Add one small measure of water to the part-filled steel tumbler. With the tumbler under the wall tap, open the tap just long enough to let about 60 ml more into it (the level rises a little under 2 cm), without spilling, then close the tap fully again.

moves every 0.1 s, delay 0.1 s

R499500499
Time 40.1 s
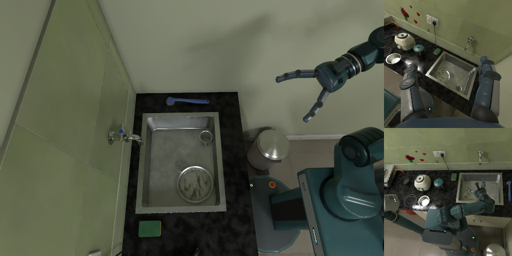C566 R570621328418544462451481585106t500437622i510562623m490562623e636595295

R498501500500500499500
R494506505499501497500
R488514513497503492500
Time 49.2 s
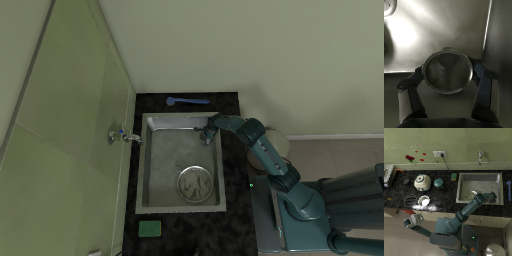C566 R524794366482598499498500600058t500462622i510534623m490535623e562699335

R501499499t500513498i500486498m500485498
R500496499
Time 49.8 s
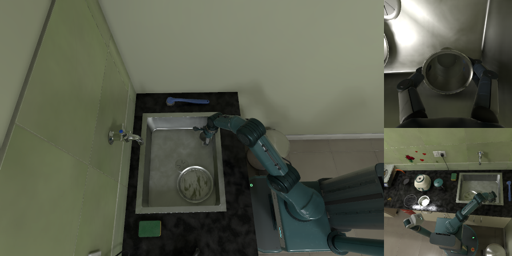C566 R521790365482598500501500600057t500463622i510533623m490534623e561697332

R469495485500512500500
R465498483500513500500
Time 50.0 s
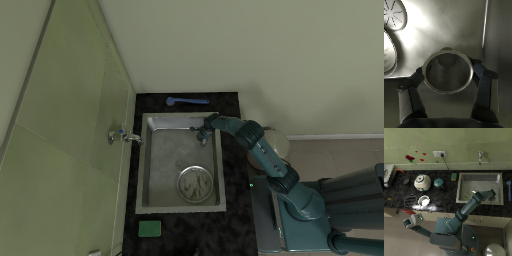C566 R515789362483598501508500600057t500463622i510533623m490535623e557698329

R465499482500513500500
R468500483501512501500
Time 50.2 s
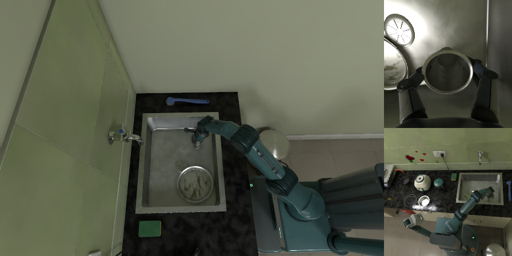C566 R507789358483599503518500598057t500463622i510533623m490535623e552701325

R474501486501511501500
R482504490500508500500
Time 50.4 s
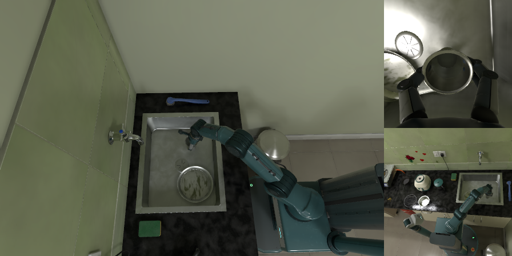C566 R500789355483598505527500596057t500463622i510533623m490534623e549704322

R490508494500504500500
R496509497
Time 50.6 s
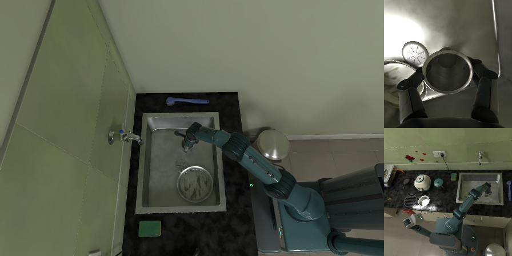C566 R496791353484599505532500595057t500463622i510533623m490534623e547707321

R499507499
R500503499
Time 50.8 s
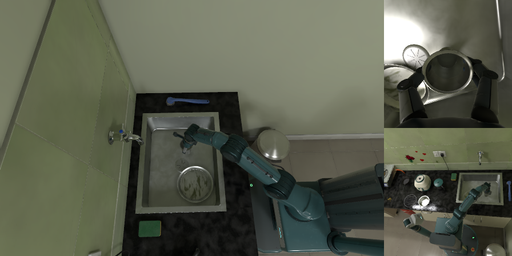C566 R496793353484598506533500595057t500463622i510533623m490535623e546709321

hold
R501499500
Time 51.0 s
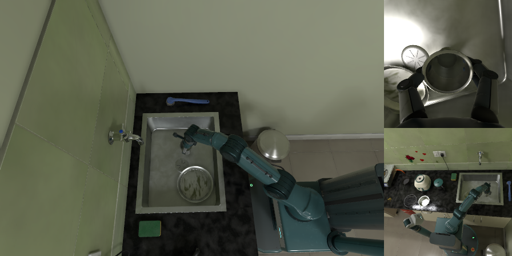C566 R495794353484598506533500595057t500463622i510533623m490534623e546709321

hold
hold
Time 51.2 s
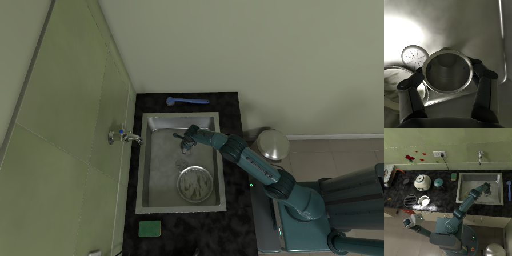C566 R495794353483598506532500595057t500463622i510533623m490535623e546709321

Rt500507499i500493499m500493499
R501498499500500501500t500499500i500499500m500499500
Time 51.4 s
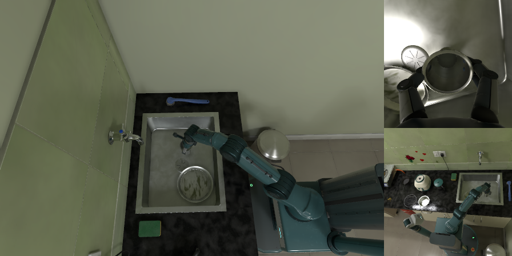C566 R495794353483598506532500595057t500463622i510533623m490535623e546709321

Rt500498500i500502500m500502500
Rt500498500i500503500m500503500
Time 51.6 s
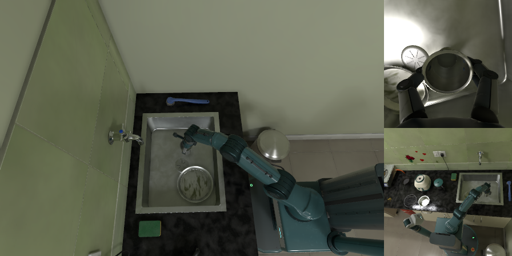C566 R495794353483598506533500595059t500461622i510534623m490535623e546709321

R502499499500500501500t500497500i500504500m500504500
R502499499501500502500t500493500i500510500m500508500
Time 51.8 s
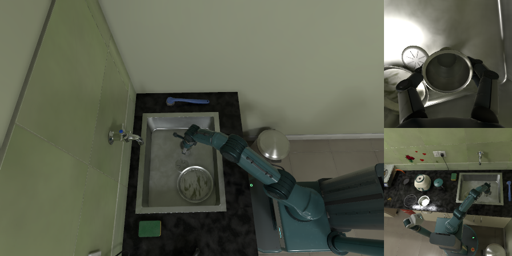C566 R495794353482598506533500595062t500460622i510535623m490537623e546708321

R502500499502500505500t500489500i500512500m500510500
R501501498503500509500t500489500
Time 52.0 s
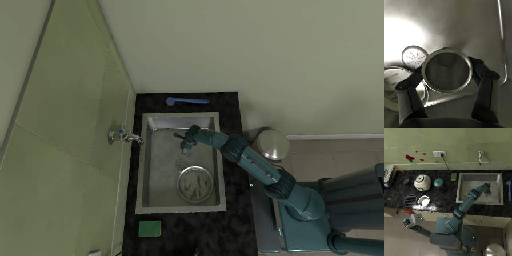C566 R495794353480598507532500595070t500456622i510540624m490541623e547706321

R501501498504500513500t500492500
R502501498504500515500t500500501
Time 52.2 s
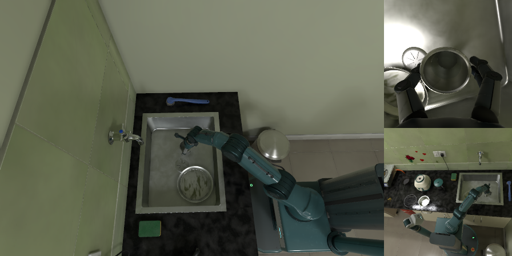C566 R495794353472596509532500595083t500449622i510546624m490546623e548703321

R501501499504500513500t500504500
R502501501504500510500
